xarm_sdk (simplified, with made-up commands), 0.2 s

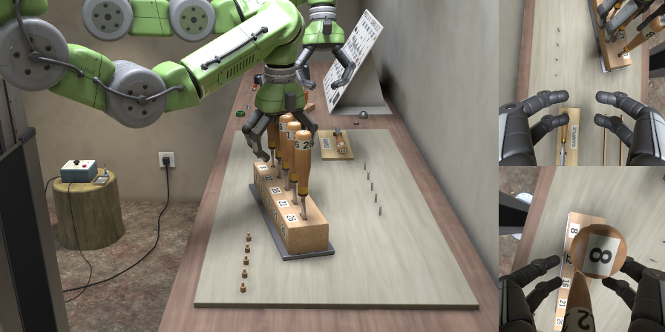R 452 90 124, -2 5 -100, 90 44 1, 60, tips 18 -38 139, 18 38 139, -18 38 139, -18 -38 139. L 547 271 201, 1 -34 -94, -100 -3 0, 35, tips 18 25 131, 18 -25 131, -18 -25 131, -18 26 131. Base. Camera 472 -992 535, -7 92 -38, 100 6 -3
right.set_servo_cartesian([451.7, 90.4, 123.6, 179.5, -3.2, 116.2])
right.set_gripper_position(402)
right.move_thumb(18.4, -37.8, 139.0)
right.move_index(18.4, 37.9, 138.6)
right.move_middle(-18.4, 38.1, 138.5)
right.move_ring(-18.4, -38.2, 138.7)
left.set_servo_cartesian([547.0, 271.1, 200.5, 179.9, -20.0, -88.2])
left.set_gripper_position(233)
left.move_thumb(18.4, 25.4, 130.7)
left.move_index(18.4, -25.2, 131.0)
left.move_middle(-18.4, -25.1, 130.5)
left.move_ring(-18.4, 25.6, 130.8)
base.move(0.0, 0.0, 0.0)

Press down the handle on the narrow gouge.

right.set_servo_cartesian([450.4, 89.8, 128.8, 180.1, -3.4, 116.2])
right.move_index(18.4, 37.8, 138.7)
right.move_middle(-18.4, 38.0, 138.6)
right.move_ring(-18.4, -38.1, 138.8)
left.set_servo_cartesian([546.9, 271.1, 200.4, 180.0, -20.0, -88.3])
left.set_gripper_position(232)
left.move_thumb(18.4, 24.7, 130.9)
left.move_index(18.4, -24.6, 130.3)
left.move_middle(-18.4, -24.8, 130.4)
left.move_ring(-18.4, 25.2, 130.1)
